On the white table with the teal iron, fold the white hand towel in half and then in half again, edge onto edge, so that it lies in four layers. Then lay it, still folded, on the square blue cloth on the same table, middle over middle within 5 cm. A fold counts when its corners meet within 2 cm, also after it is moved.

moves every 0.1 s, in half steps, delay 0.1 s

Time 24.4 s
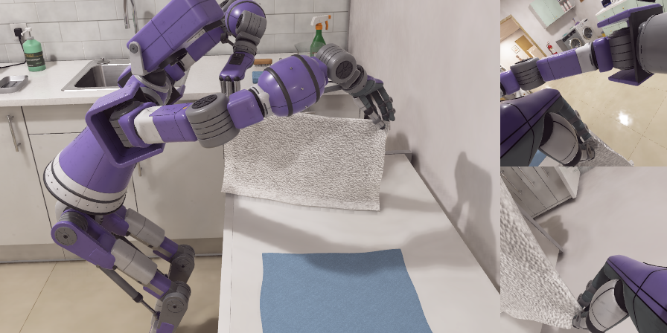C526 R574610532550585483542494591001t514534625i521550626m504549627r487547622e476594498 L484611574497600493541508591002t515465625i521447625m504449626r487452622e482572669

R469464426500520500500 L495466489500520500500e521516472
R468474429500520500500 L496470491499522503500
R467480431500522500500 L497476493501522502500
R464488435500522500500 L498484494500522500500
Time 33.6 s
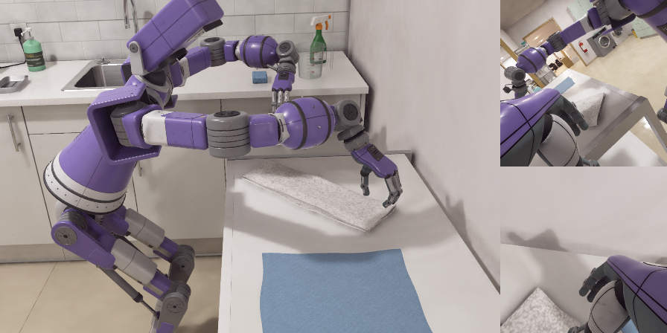C526 R576657524500600507576505435046t515516625i521578625m504577625r487578622e487606507 L520648651497597475515526595045t515483624i521423625m504423625r488422622e462611713

R507502506505518502500 L516500532501492502500
L506500515
R500500500500502500500 L502500504
hold
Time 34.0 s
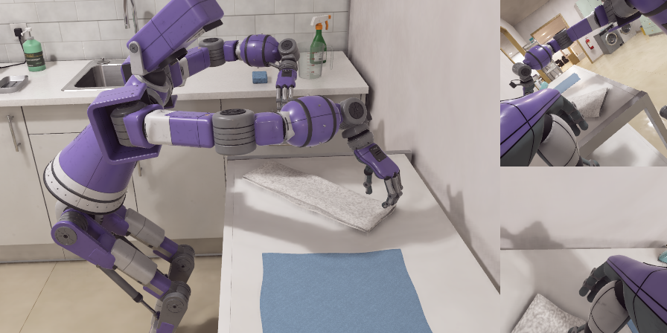C526 R577658525500600510570507429046t515516625i521578625m504577625r487578622e488606509 L522648656497597475512526596045t515483624i521423625m504423625r488423622e461611713

hold
hold
hold
R497516499500498500500
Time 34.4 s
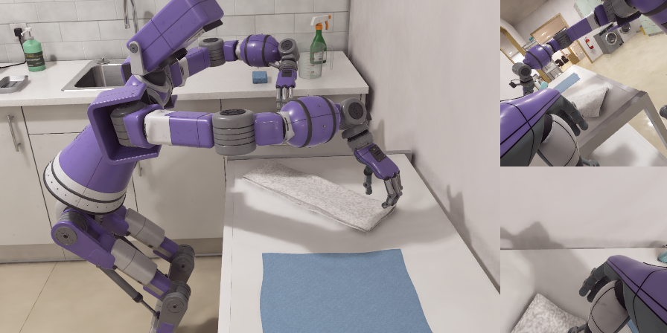C526 R576658525500600510570507429046t515516625i521578625m504577625r487578622e488606509 L522648656497597475512525596045t515483624i521423625m504423625r488423622e462611713

R494534500500494500500
R493548499500492500500
R493548499500494500500
R496540500500496500500
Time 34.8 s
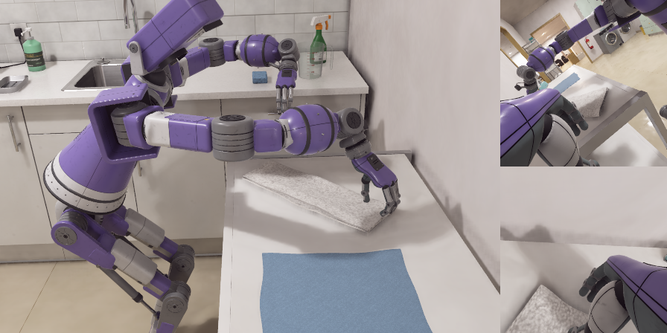C526 R575666525500600510573507432046t515516625i521578625m504577625r487578622e487610507 L522648655497597475512525596045t515483624i521423625m504423625r488423622e462611713

R498528501
R498522501
R498520501e497502499
R500514500
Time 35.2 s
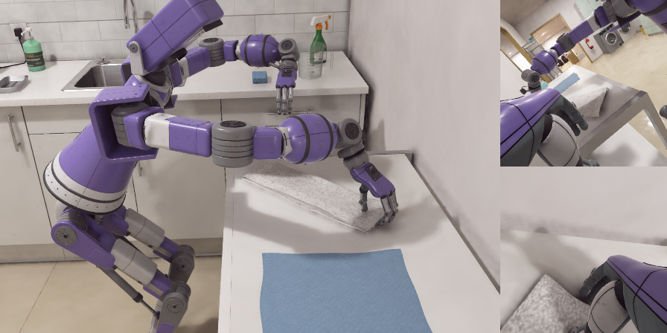C526 R575671525500600510574507433046t515516625i521578625m504577625r487578622e487612507 L522648655497597475512525596045t515483624i521423625m504423625r488423622e462611713

hold
hold
hold
hold
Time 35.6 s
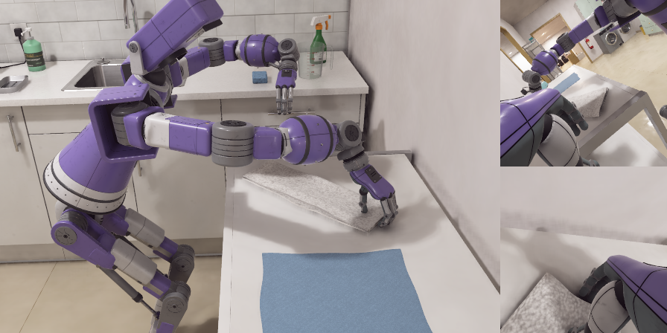C526 R575672525500600510574507433046t515516625i521578625m504577625r487578622e487612507 L522648656497597475512525596045t515483624i521423625m504423625r488423622e462611713

R500502500t500503500i500498500m500497500r500497500
Rt500506500i500495500m500495500r500495500
Rm500495500r500495500
R499502498501500502500i500496500m500495500r500495500
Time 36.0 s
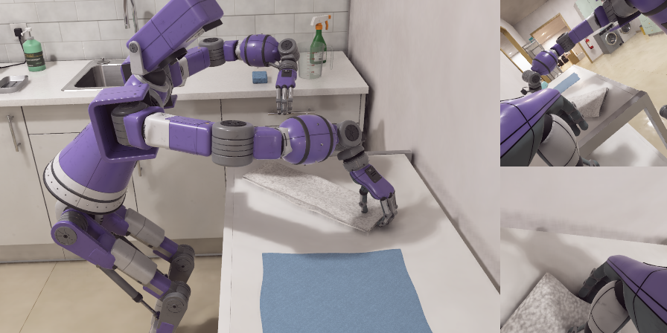C526 R575672525500599510574507433040t515518625i521574625m504573625r487574622e487612507 L522648656497597475512525596045t515483624i521423625m504423625r488423622e462611713

R501502497t500506500i500496501m500495500r500495500
R501504497503500503500m500495500r500495500
Rt500506500i500495500m500495500r500495500
R501502497502500504500t500507500i500493500m500495500r500495500
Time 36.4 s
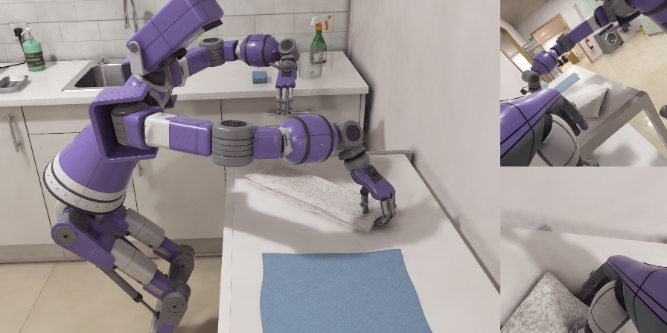C526 R575672525498599512574510433033t515520625i521570626m504568626r487568622e487612507 L522648656497597475512525596045t515483624i521423625m504423625r488423622e462611713

R501502497502500504500t500508499i500493499m500494499r500495500
R502504499504500505500t500509499i500494500m500494500r500495500
R502504499504500505500t500509499i500494500m500495500r500495500
R502504499504500505500i500495500m500495500r500495500
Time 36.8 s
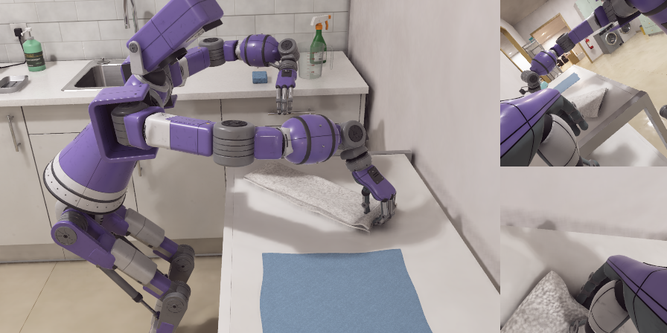C526 R575672525495599515574514434021t515525625i521563626m504561626r487562622e488612508 L522648656497597475512525596045t515483624i521423625m504423625r488423622e462611713

R502504499504500505500t500501500i500493500m500494500r500495500
R501506497504500505500i500493499m500494499r500494500
Ri500493499m500494499r500494500
Ri500493499m500494499r500494500
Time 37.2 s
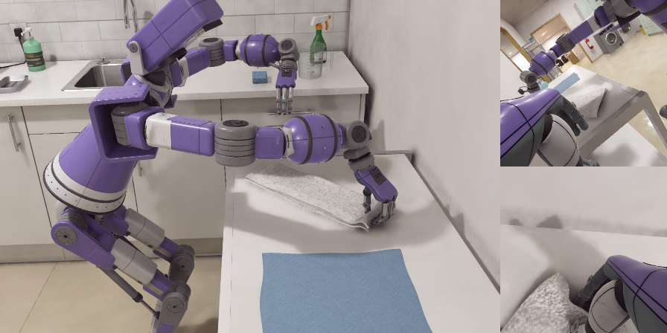C526 R575672525492598517573518434016t515525625i521556626m504556626r487556622e489613509 L522648656497597475512525596045t515483624i521423625m504423625r488423622e462611713

Rt500502499m500494500r500494500
Ri500494499m500494499r500494500
Ri499494499m500494499r500494499
Rm500495500
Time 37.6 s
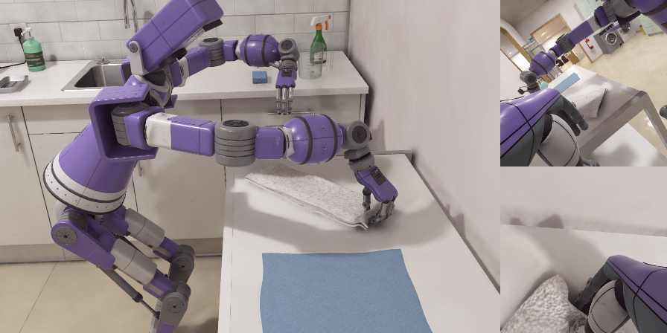C526 R575672525492598517573518434013t515523625i522551626m504551626r487549622e489613509 L522648656497597475512525596045t515483624i521423625m504423625r488423622e462611713

Rt500509499i499498499m501498499
Rt501518497i499494498m501496498
Rt502526494i499490496m501494497
Rt502527492i499489495m500493496
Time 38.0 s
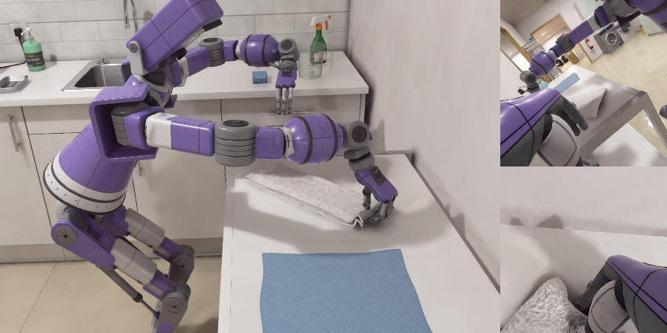C526 R575672525492598517573518434008t515526625i521550625m504550626r487547622e489613509 L522648656497597475512525596045t515483624i521423625m504423625r488423622e462611713

R498498501i499487494m500492496
R495480504
R492462508t503524493
R489450509
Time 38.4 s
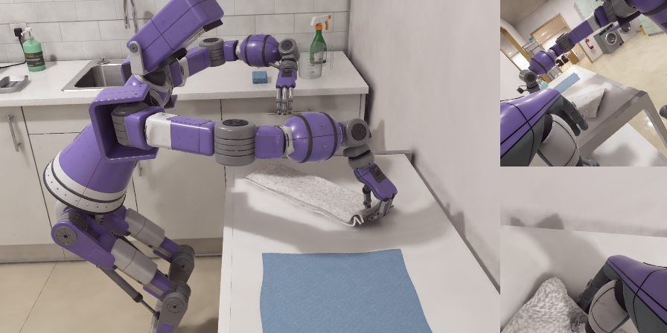C526 R574668526492598517573518434007t514528624i521551626m502549626r487548622e488611508 L522648655497597475512525596045t515483624i521423625m504423625r488423622e462611713

R486446512t503524493m502491496
R482442514i499485494e492466492
R483444516
R485452515t502525493
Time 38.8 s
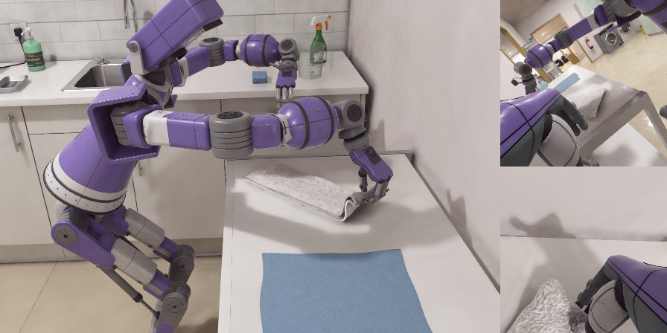C526 R571656529492598517573517434006t515528625i524549625m503549626r487547622e486605507 L522648655497597475512526596045t515483624i521423625m504423625r488423622e461611713

R489470511t502526492
R495484504t502527492
hold
R500500500
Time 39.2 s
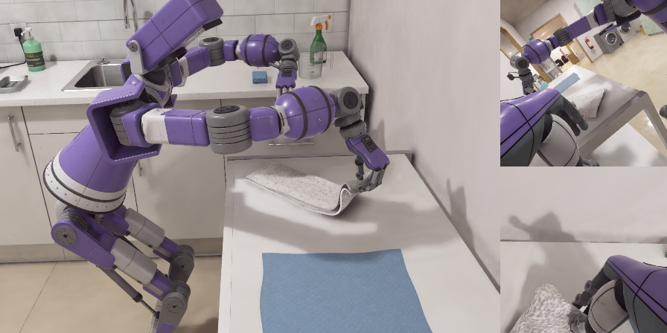C526 R569652530492598517573517434006t515528625i525548625m503549626r487547622e486603506 L522648655497597475512525596045t515483624i521423625m504423625r488423622e462611713

hold
hold
hold
R486494512498500501500
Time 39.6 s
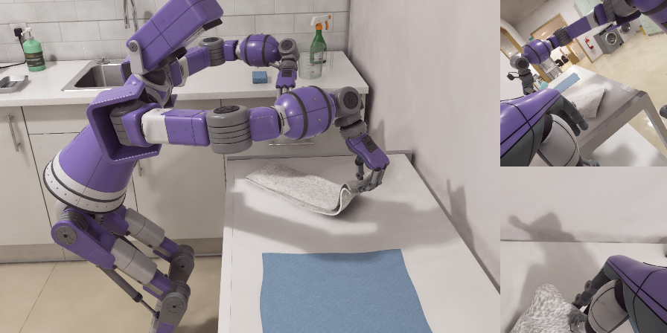C526 R569652530492598517573518434006t515528625i525548625m503549627r487547622e486603506 L522648656497597475512525596045t515483624i521423625m504423625r488423622e461611713

R471488529496502500500
R453478548491502499500
R440474560489500500500
R433472569489500500500e494474502
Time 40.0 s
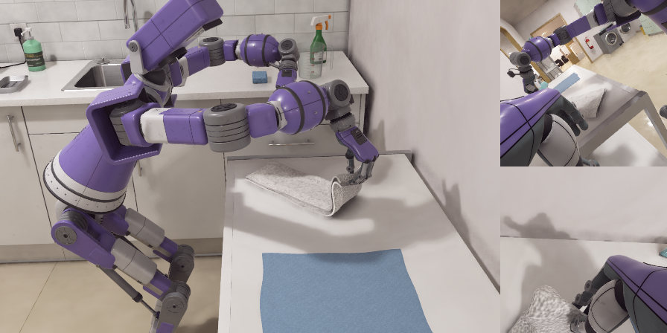C526 R561649538492599512573514433006t515528625i525548625m503549627r487547622e484601505 L522648655497597475512525596045t515483624i521423625m504423625r488423622e462611713

R433474569491500499500e497470508
R432478570489500500500
R432484572489500500500
R433494569489500500500
